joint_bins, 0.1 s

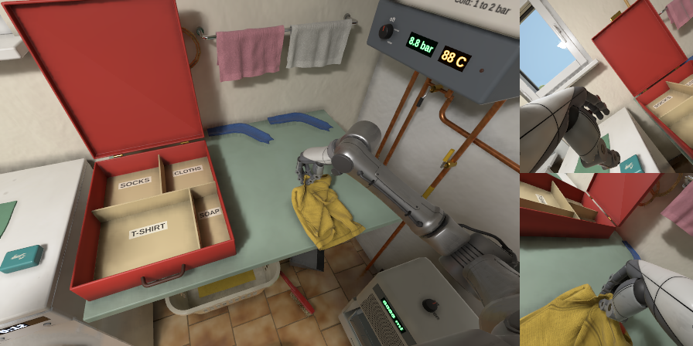R joints 21 43 -20 115 51 -76 3, 603 -269 82, -2 -1 -100, 79 61 -2, 0, tips 18 48 132, 25 63 135, 7 61 135, -11 56 131. L joints 62 122 -107 136 -30 -32 129, 461 482 253, 42 6 -91, -90 -11 -42, 70, tips 12 -8 134, 25 -94 136, 7 -94 136, -11 -94 132. Torso joints 798. Base. Head -12 46. Camera 132 -15 648, 68 -14 -72, -20 -98 0

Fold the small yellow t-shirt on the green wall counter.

130 124 124 121 125 130 127 0 128 128 128 128 128 128 128 128 128 128 128 128 128 128 128 128 128 128 128 170 128 128 128 128 128 128 128 128 128 128 128 128 128 128 128 128 128 128
